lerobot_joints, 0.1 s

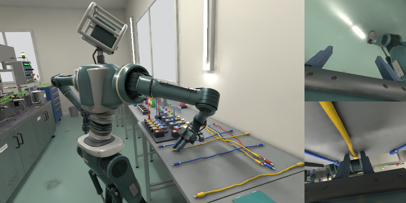R joints 64 64 -103 95 116 -84 49, 255 -292 865, -67 33 -66, -45 -89 0, 27. L joints 73 104 -146 127 -149 36 -128, 88 404 791, 0 -2 -100, 0 -100 2, 110. Torso joints 472. Base. Camera -429 -783 1332, 70 67 -22, 68 -73 -6
{"right_j1.pos": 64.3, "right_j2.pos": 63.6, "right_j3.pos": -102.6, "right_j4.pos": 95.1, "right_j5.pos": 115.7, "right_j6.pos": -84.1, "right_j7.pos": 49.1, "right_grip.pos": 24, "left_j1.pos": 72.6, "left_j2.pos": 104.3, "left_j3.pos": -146.0, "left_j4.pos": 127.1, "left_j5.pos": -149.4, "left_j6.pos": 35.7, "left_j7.pos": -127.7, "left_grip.pos": 100, "t1.pos": 471.6, "forward.pos": 0.0, "left.pos": 0.0, "turn_left.pos": 0.0}

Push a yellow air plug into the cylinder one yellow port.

{"right_j1.pos": 64.2, "right_j2.pos": 63.6, "right_j3.pos": -102.6, "right_j4.pos": 95.2, "right_j5.pos": 115.6, "right_j6.pos": -83.9, "right_j7.pos": 49.2, "right_grip.pos": 0, "left_j1.pos": 72.5, "left_j2.pos": 104.3, "left_j3.pos": -145.9, "left_j4.pos": 127.1, "left_j5.pos": -149.3, "left_j6.pos": 35.8, "left_j7.pos": -127.8, "left_grip.pos": 100, "t1.pos": 471.4, "forward.pos": 0.0, "left.pos": 0.1, "turn_left.pos": 0.0}
